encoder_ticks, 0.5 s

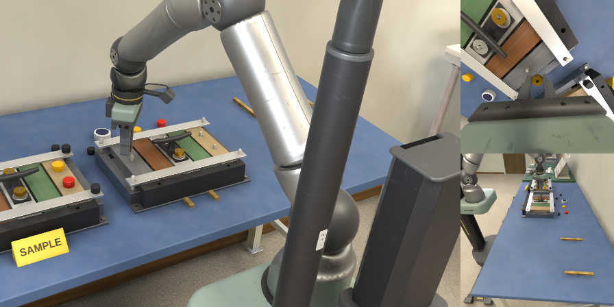R joints -24 31 -15 101 10 49 131, 549 115 882, 1 0 -100, -80 60 0, 22. Torso joints 452. Base. Camera -492 622 1592, 68 -52 -52, -55 -83 11
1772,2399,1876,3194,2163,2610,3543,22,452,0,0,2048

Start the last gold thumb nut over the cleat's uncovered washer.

1881,2416,1825,3093,2189,2704,3519,9,452,0,0,2048
